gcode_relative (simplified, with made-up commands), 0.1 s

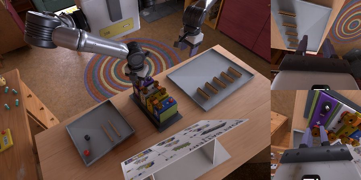R 449 -73 148, 0 0 -100, 80 61 0, 24. L 457 206 208, 0 0 -100, -100 -9 0, 47. Base. Camera 954 -295 799, -57 23 -79, 48 87 -10

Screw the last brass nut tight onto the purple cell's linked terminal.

T1 G91 G1 X0.0 Y0.0 Z0.0 A0.0 B0.0 C-4.5 S0.0
